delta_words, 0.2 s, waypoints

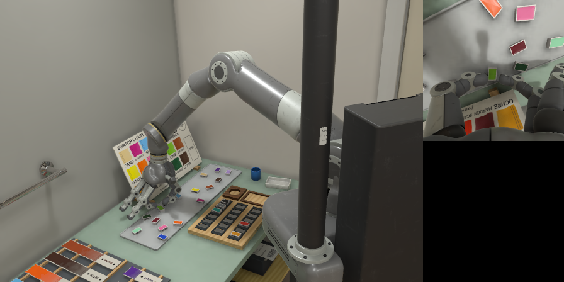R -234 820 1270, -9 99 -6, -83 -10 -54, 19, tips 0 -22 157, 30 123 159, 0 20 160, -30 125 157. Base. Camera 843, -3 41 91, 100 6 0

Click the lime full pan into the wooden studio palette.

R down 8 near 1 close 5t500504500i500502498m500496500r500499500
